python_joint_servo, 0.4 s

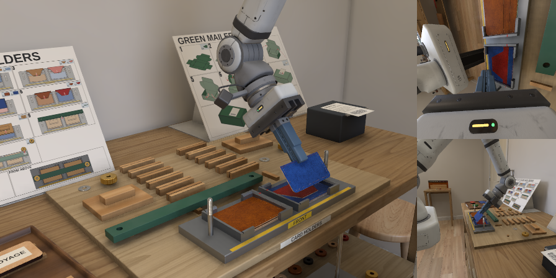R joints 3 38 113 7 71 -85, 404 8 915, -66 14 -74, 73 -15 -67, 0. Torso joints 524. Base. Camera 101 644 1191, 59 -74 -33, -79 -62 -2
arm.servo_j([0.047, 0.666, 1.966, 0.115, 1.239, -1.488])
arm.gripper.move(0.000)
torso.move(0.524)
base.move(0.000, 0.000, 0.000)

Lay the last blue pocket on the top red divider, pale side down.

arm.servo_j([0.045, 0.688, 1.982, 0.118, 1.201, -1.492])
